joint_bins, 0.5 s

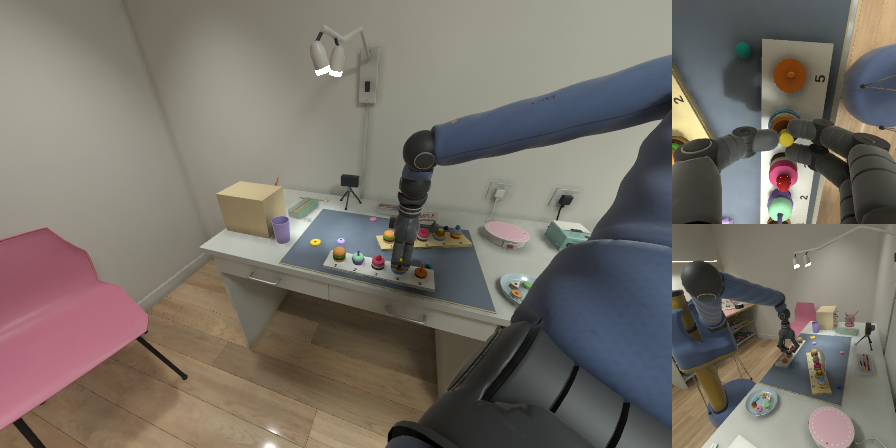R joints 7 118 -13 133 -67 17 7, 442 -560 56, 0 0 -100, -57 82 0, 7, tips 0 -17 159, 15 13 160, -15 13 160. Torso joints 445. Base. Head -37 31. Camera 124 -62 534, 68 -52 -52, -60 -80 0

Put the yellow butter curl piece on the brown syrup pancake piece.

128 127 127 128 128 127 128 24 128 124 128 128 133 129 128 132 129 128 128 128 128 128 128
